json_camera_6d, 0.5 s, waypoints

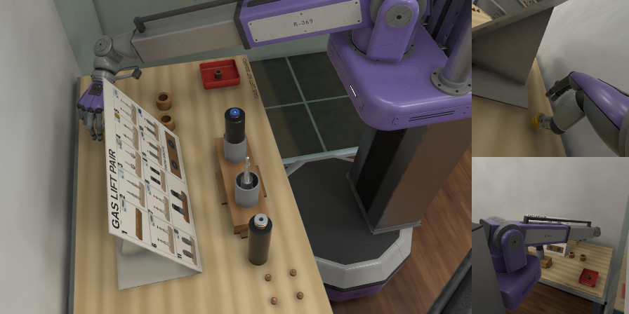R -374 -70 1196, -8 88 47, -17 45 -88, 38, tips 16 21 122, 23 74 123, 6 74 123, -9 31 78, -18 32 70. Base. Camera 1709, -1 -61 -79
{"arm": {"position": [-0.374, -0.070, 1.196], "rotation": [0.982, 0.147, -0.119, -0.174, 0.448, -0.877], "gripper": 0.038, "thumb": [0.016, 0.021, 0.122], "index": [0.023, 0.074, 0.123], "middle": [0.006, 0.074, 0.123], "ring": [-0.009, 0.031, 0.078], "little": [-0.018, 0.032, 0.070]}, "base": [0.000, 0.000, 0.000]}

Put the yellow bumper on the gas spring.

{"arm": {"position": [-0.343, -0.106, 1.230], "rotation": [0.944, 0.165, -0.285, -0.329, 0.506, -0.798], "gripper": 0.038, "thumb": [0.015, 0.021, 0.122], "index": [0.023, 0.074, 0.123], "middle": [0.006, 0.074, 0.123], "ring": [-0.009, 0.031, 0.077], "little": [-0.018, 0.033, 0.070]}, "base": [0.000, 0.000, 0.000]}
